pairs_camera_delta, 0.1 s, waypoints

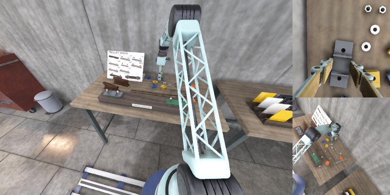R 160 -240 1127, 0 75 66, -30 63 -71, 57. Base. Head -20 42. Camera 597, 0 -75 -66

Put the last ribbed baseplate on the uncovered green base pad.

position x=+0 y=-2 z=-28 rotation rx=+0.1 ry=+0.3 rz=+0.1 grip=-10 | base forward=+0 left=+0 turn_left=+0.0 | head pan=+0.6 tilt=-0.1
